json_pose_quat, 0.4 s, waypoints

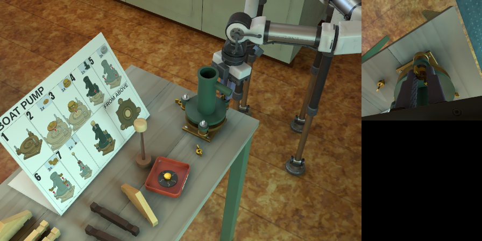R 597 -144 862, 11 -6 -99, 55 83 1, 16. Camera 1557 1 1787, -65 -19 -74, -29 96 0
{"arm": {"position": [0.597, -0.144, 0.862], "rotation": [0.060, 0.288, 0.956, -0.013], "gripper": 0.016}}

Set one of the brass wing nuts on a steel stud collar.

{"arm": {"rotation": [0.059, 0.290, 0.955, -0.014], "gripper": 0.028}}
